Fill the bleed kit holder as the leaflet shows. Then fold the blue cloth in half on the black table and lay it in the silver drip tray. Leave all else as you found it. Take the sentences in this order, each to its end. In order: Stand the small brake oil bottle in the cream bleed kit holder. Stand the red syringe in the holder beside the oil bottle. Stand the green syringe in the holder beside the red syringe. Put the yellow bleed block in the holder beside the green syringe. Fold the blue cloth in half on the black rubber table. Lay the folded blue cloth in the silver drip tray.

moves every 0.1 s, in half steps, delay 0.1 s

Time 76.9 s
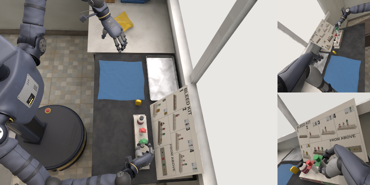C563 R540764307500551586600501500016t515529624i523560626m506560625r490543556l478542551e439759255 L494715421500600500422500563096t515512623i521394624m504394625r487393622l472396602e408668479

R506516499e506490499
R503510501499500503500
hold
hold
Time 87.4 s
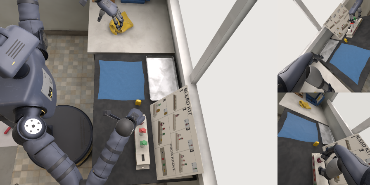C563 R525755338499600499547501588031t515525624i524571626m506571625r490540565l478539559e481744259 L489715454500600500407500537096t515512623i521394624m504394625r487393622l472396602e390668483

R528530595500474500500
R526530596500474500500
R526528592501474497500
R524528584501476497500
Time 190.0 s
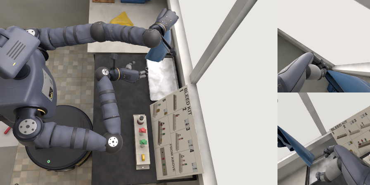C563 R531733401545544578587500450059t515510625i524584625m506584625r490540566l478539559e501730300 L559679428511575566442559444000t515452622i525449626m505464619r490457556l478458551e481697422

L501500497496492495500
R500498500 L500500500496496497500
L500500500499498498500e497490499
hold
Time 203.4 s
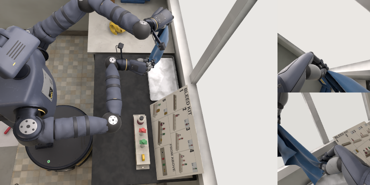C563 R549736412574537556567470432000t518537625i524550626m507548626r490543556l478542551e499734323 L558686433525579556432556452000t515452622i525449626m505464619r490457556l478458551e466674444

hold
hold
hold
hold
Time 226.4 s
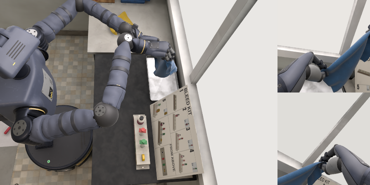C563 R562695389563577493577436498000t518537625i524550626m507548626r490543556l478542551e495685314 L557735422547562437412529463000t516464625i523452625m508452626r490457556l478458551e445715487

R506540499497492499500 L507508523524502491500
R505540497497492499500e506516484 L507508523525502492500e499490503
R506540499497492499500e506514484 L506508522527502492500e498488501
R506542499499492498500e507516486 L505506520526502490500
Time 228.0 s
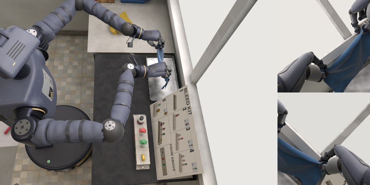C563 R568733391567574504571434522000t518537625i524550626m507548626r490543556l478542551e501704305 L564742442563577490424564508000t516464625i523452625m508452626r490457556l478458551e444714487

R504536509497492499500 L505506511521502492500
R503530507 L503504507515502495500
R502522504499496498500 L504502505514502496500
R499512503
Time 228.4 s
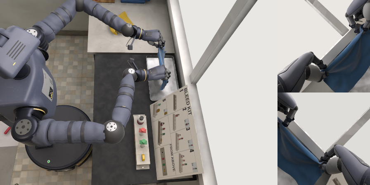C563 R569742393568573505570434526000t518537625i524550626m507548626r490543556l478542551e502709305 L565743444567574501427566520000t516464625i523452625m508452626r490457556l478458551e445715487

R500504500
hold
hold
hold
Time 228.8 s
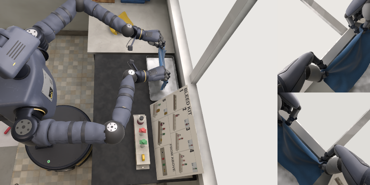C563 R569743393568573506569433528000t518537625i524550626m507548626r490543556l478542551e502710305 L565743445568573503428566522000t516464625i523452625m508452626r490457556l478458551e445716487

hold
hold
hold
hold
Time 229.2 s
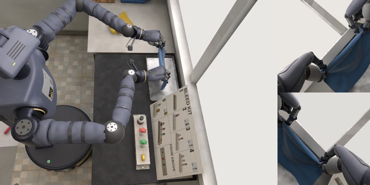C563 R569743393568573506569433527000t518537625i524550626m507548626r490543556l478542551e502710305 L565743445568573503428566522000t516464625i523452625m508452626r490457556l478458551e445716487

hold
hold
hold
hold
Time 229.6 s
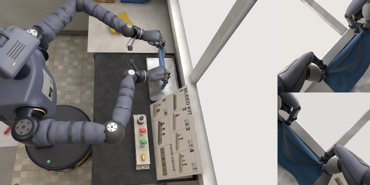C563 R569743393568573506569433527000t518537625i524550626m507548626r490543556l478542551e502710305 L565743445568573503428566522000t516464625i523452625m508452626r490457556l478458551e445716487

hold
R504506500499500498500 L504504500501500497500
R510514502500500496500 L510514502501500493500
R521528503502500490500e502520513 L522530505501500488500
R535542503502502486500e501530521 L537542507502500486500
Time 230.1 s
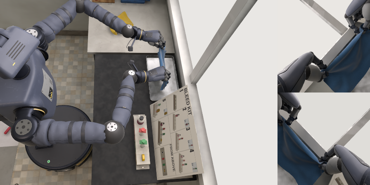C563 R570745393569572506568432528000t518537625i524550626m507548626r490543556l478542551e502711306 L566745445570572503430568522000t516464625i523452625m508452626r490457556l478458551e445718487

R548552504503502483500 L548550508501500484500
R555556505504500485500 L554554507501500484500
R557550504503502488500 L555552509500500487500
R553542504502502490500 L551544509500500491500
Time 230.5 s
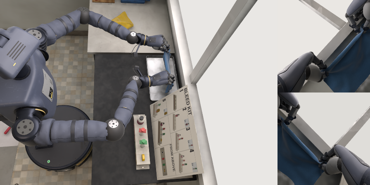C563 R580755394577564507560424525000t518537625i524550626m507548626r490543556l478542551e502720311 L577755447577563504438575523000t516464625i523452625m508452626r490457556l478458551e451736481

R532534502e494522529 L531534505
R511526499501500502500e497510512 L509526500501498502500e509514482
R485524496500500509500e500506496 L484524499500498509500e495482513
R463532497499500516500e501502484 L465530497499500516500e487460533
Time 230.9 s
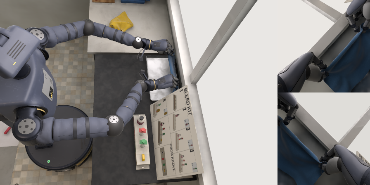C563 R588763395579561507558422524000t518537625i524550626m507548626r490543556l478542551e501726317 L584763448579561504440576523000t516464625i523452625m508452626r490457556l478458551e455746473

R456534496500500522500 L456532496497500521500
R456534496498500523500 L454536497498500523500
R465528497498500519500 L466530498499500521500
R479520497498500514500 L479520499500500513500
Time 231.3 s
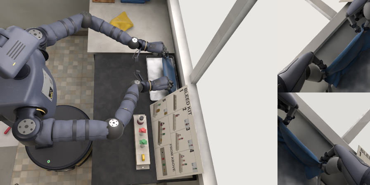C563 R579771394569572506569432525000t518537625i524550626m507548626r490543556l478542551e501727313 L575771447569572503429567522000t516464625i523452625m508452626r490457556l478458551e452737480

R490510498 L491510500499500507500
R497502499499500503500 L496504502
hold
R500498500
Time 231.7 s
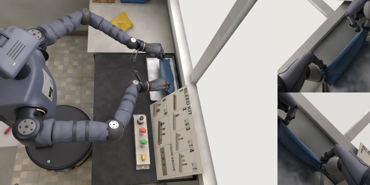C563 R576774394564577505573437526000t518537625i524550626m507548626r490543556l478542551e501727312 L572774447564576503425563521000t516464625i523452625m508452626r490457556l478458551e451733481

hold
R500498500
R507492501500500496500 L504496500502500499500
R513484500501498488500 L509492500501500497500
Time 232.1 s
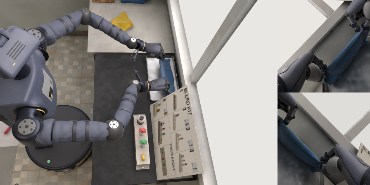C563 R576773394564576505573437526000t518537625i524550626m507548626r490543556l478542551e501727312 L572774447564576503425562522000t516464625i523452625m508452626r490457556l478458551e451733481

R523476502500496480500 L515488499500500491500
R534470502499498474500e499498516 L520484500501500488500
R537472504498498472500 L521484501501500488500
R537474504501496473500 L518486500501500488500
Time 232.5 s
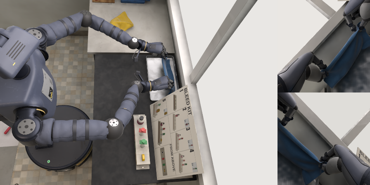C563 R584766395577563506560424528000t518537625i524550626m507548626r490543556l478542551e501727315 L577770447570571503430568522000t516464625i523452625m508452626r490457556l478458551e453737479

R532486502500498478500 L513494500501500493500
R529494502500500480500 L509496500500500496500
R519500502500500487500 L504496500
R509502500501500493500 L503498501
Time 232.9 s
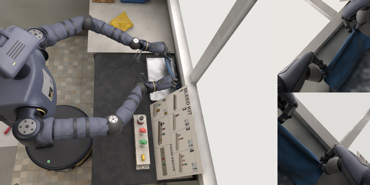C563 R590764395585552507549417528000t518537625i524550626m507548626r490543556l478542551e500730319 L579769447573569504432570522000t516464625i523452625m508452626r490457556l478458551e453740477

hold
hold
hold
hold
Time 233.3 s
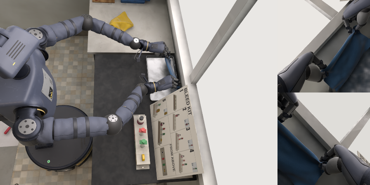C563 R591765396586551507547416528000t518537625i524550626m507548626r490543556l478542551e500731320 L579769447573569504433570522000t516464625i523452625m508452626r490457556l478458551e453740477

hold
hold
R502504499
R499510498
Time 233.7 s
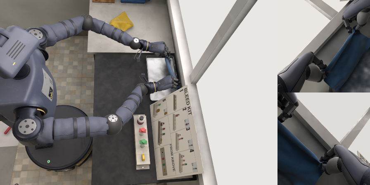C563 R591765396586551507547416528000t518537625i524550626m507548626r490543556l478542551e500731320 L579769447573569504433570522000t516464625i523452625m508452626r490457556l478458551e453741477

R493512499 L498502501
R488510497501500502500 L496502500
R479506497502500504500 L491502500500500504500
R473502495501502506500 L489504501501500506500
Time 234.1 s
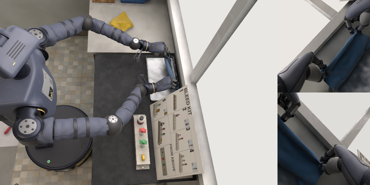C563 R588767395585552507548417527000t518537625i524550626m507548626r490543556l478542551e500733318 L578769447572570504432569522000t516464625i523452625m508452626r490457556l478458551e453740477

R471502496500502509500e506486484 L489506501501500506500
R472504498502502513500e505484487 L488508499499500507500
R474506497500502513500 L487508500499500507500
R479506497500500513500 L487506500499500507500
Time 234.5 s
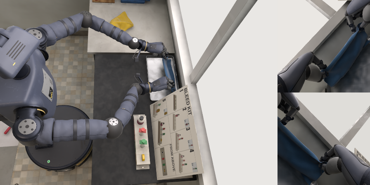C563 R582768395581558507555420526000t518537625i524550626m507548626r490543556l478542551e501731316 L576771447569573504429566522000t516464625i523452625m508452626r490457556l478458551e453737479

R483506497501500511500 L488506499
R488504499500500509500 L493504499499502503500
hold
hold
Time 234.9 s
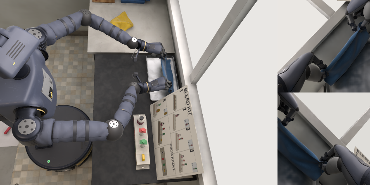C563 R579770394577564507560425526000t518537625i524550626m507548626r490543556l478542551e501729313 L574772447566575503427564522000t516464625i523452625m508452626r490457556l478458551e452735480

hold
hold
R493508499501502506500 L493506499500500504500
R484516499500502513500 L488514499500500509500
R474526497499500521500 L482520500500500513500
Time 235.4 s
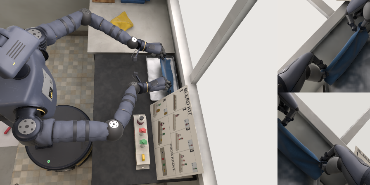C563 R578771394574567506563427526000t518537625i524550626m507548626r490543556l478542551e501729313 L573773447565576502425563522000t516464625i523452625m508452626r490457556l478458551e452734480

R470534497498500528500 L477526498499500516500
R470540497498502529500e501494493 L475532499500500518500
R471540498498502529500 L477536498499500521500
R475536499498500528500 L478532500498500519500
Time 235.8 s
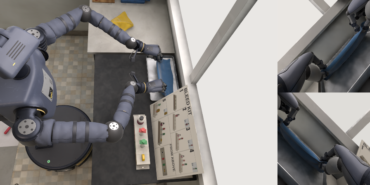C563 R570781394558582505578443526000t518537625i524550626m507548626r490543556l478542551e501729311 L567781446553585502417551522000t516464625i523452625m508452626r490457556l478458551e452727481

R481530498498500523500 L481526498498500514500e505468497
R488520497500500518500 L486518498501500511500e509478496
R493510499499500512500 L493510499501500506500e505488497
R497504499 L496506500
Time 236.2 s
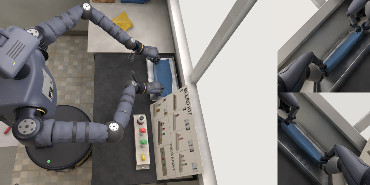C563 R567786393546589504585454526000t518537625i524550626m507548626r490543556l478542551e501729311 L564786446546589502413545521000t516464625i523452625m508452626r490457556l478458551e453723481

hold
hold
hold
Ri497489496m498489494 Lt502477491i497510496m497510494r499500500
Rt499512495i499498499m499499497r499499502l500499501 Lt501487495i500501499m498501497r499501502l500501501
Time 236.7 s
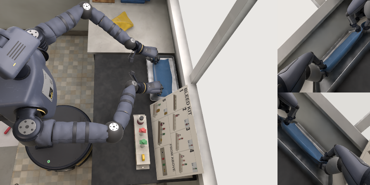C563 R566786393545589504586455526000t518537625i524550626m507548626r490543556l478542551e501729311 L564786446546589501413544521000t516464625i523452625m508452626r490457556l478458551e453722481

Rt498492499i500516501m501518500r500498506l501498505 Lt500507499i502483502m499483500r500501504l501501503
Rt498478500i499526501m501528502l501497506 Lt499521499i501472501m500475500r500503507l501503506
Rt498474500i500526499m501530500r500499504l501498507 Lt499525500i500473500m499472500r500502508l501502507
Rt499481500i499517498m500518499r500500502l500499504 Lt499518500i499483498
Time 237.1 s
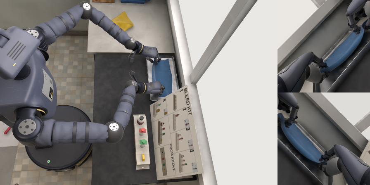C563 R566786393545589504586455526014t516532624i524561627m506562626r490541561l479540555e501729311 L564786446546589501413544521014t516468624i525439627m507439626r490459560l479460554e453722481

Rt499493500i500508499r500500502 Lt500507500i499492499r500500502
Rt500496500m500502500r500500502l500500501 Lt500504500r500500501l500500501
Ri500501500r500500502
Rt500496500r500500502 Lt501504500
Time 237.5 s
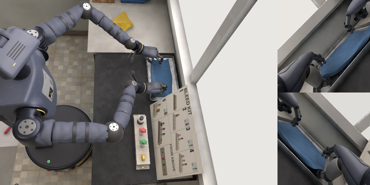C563 R566786393545589504586455526048t515516624i524579625m506579625r490541564l479539559e501729311 L564786446546589501413544521048t515484624i524421625m506421625r490460566l479461559e453722481

Rr500500502
Lt501504500
hold
Rt500495500 Lt501505500
L500500500
Rt500495501 Lt501505501
hold
Rt500495501
R500502500 L500502500
R498500501 L500500500
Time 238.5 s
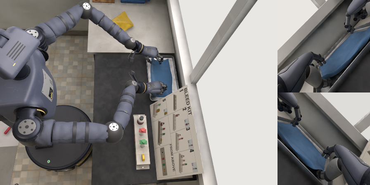C563 R566785393545589504586455526049t515515625i524579625m506579625r490540566l479539559e501729311 L564785446546589501413544521051t515486625i524421625m506421625r490460566l478461559e453722481

R497498499 L498498501
R497494499 L498494501
R497488499 L497488499t500502500
R493474499t500499500 L493474499t500499500
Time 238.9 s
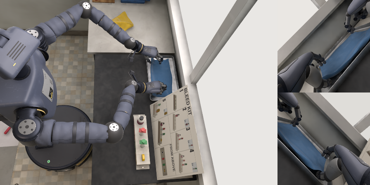C563 R566785393545589504586456526053t515511625i524579625m506579625r490540566l479539559e501729310 L563785446546589501413544521053t516489625i524421625m506421625r490460566l478461559e453721481

R487458500t500503499e503472492 L487458500t500497500
R473446499e503462488 L472446498
R461442496e503462483 L459440497
R453442494t500501500e501466479 L451440499e478474515
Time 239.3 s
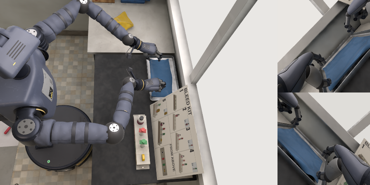C563 R561775393545589504585455526051t515513624i524579625m506579625r490541566l479539559e502723308 L559775446546589502413545521051t516487625i524421625m506421625r490460566l478461559e450715484

R449442495e500466482 L446442503e452456525
R445444497e499466485 L443446510e472468511
R443446496e499466489 L442446512e444458522
R442450494e498470490 L440452513e440468522
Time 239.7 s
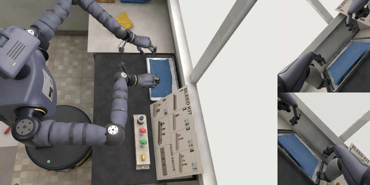C563 R548761392545589504585455526050t515514624i524579625m506579625r490541566l479539559e502714303 L545761448546589502413544521051t516486625i524421625m506421625r490460566l478461559e436704491

R447448496e497470495 L444450513e438484523
R452458496e498476496 L451458512e441502521
R459464497e497476499 L459462513e452506516
R468472498 L469472508
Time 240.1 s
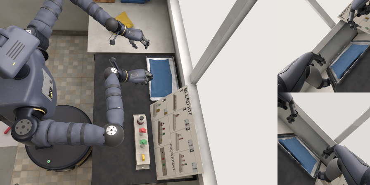C563 R538752391546589504585455526050t515514624i524579625m506579625r490541566l479539559e502710302 L535752450546589502413545521051t516486625i524421625m506421625r490460566l478461559e426703495

R475478499 L476478505
R487488500 L487488502
R497496499
hold
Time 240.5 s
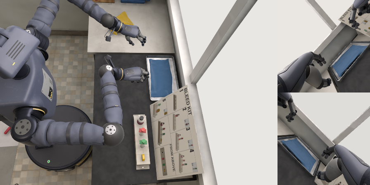C563 R534748391545589504585455526050t515514624i524579625m506579625r490541566l479539559e501707302 L530748451546589501413545521051t516486625i524421625m506421625r490460566l478461559e419703497

hold
hold
hold
hold
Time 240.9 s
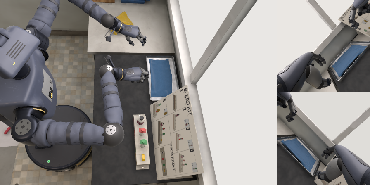C563 R534748391545589504586455526050t515514624i524579625m506579625r490541566l479539559e501707302 L531748451546589501413544521051t516486625i524421625m506421625r490460566l478461559e419703497

L500500500
hold
hold
hold
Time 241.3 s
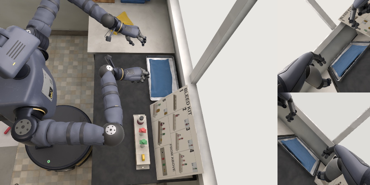C563 R534748391545589504586455526050t515514624i524579625m506579625r490541566l479539559e501707302 L531748451546589501413544521051t516486625i524421625m506421625r490460566l478461559e419703497

hold
